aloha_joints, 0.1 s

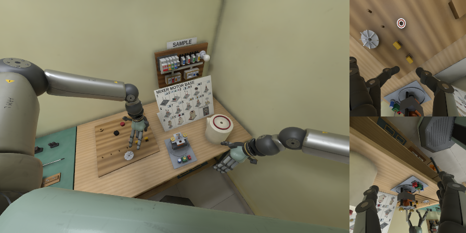R joints 92 69 -124 125 -36 -4 -29, 400 -207 947, 11 46 -88, -97 25 1, 126, tips 0 -76 145, 23 74 147, 0 74 147, -23 74 146. L joints 98 40 -125 103 -60 -1 -41, 494 243 932, -1 1 -100, 98 -21 -2, 35, tips 0 27 145, 23 -103 129, 0 -25 147, -23 -100 132. Torso joints 855. Base. Head 7 51. Camera 131 8 1576, 62 7 -78, 11 -99 0
[1.703, 0.690, -2.187, 1.797, -1.045, -0.010, -0.715, 0.28, 0.000, 0.027, 0.145, 0.023, -0.103, 0.129, 0.000, -0.025, 0.147, -0.023, -0.100, 0.132, 1.600, 1.211, -2.171, 2.181, -0.633, -0.077, -0.514, 1.00, 0.000, -0.076, 0.145, 0.023, 0.074, 0.147, 0.000, 0.074, 0.147, -0.023, 0.074, 0.146, 0.855, 0.000, 0.000, 0.000, 0.115, 0.890]

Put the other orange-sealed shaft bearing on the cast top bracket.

[1.627, 0.791, -2.150, 1.738, -1.054, -0.040, -1.010, 0.28, 0.000, 0.027, 0.145, 0.023, -0.103, 0.129, 0.000, -0.026, 0.147, -0.023, -0.102, 0.129, 1.601, 1.211, -2.171, 2.182, -0.633, -0.077, -0.514, 1.00, 0.000, -0.076, 0.145, 0.023, 0.074, 0.147, 0.000, 0.074, 0.146, -0.023, 0.074, 0.146, 0.855, 0.000, 0.000, 0.000, 0.115, 0.890]
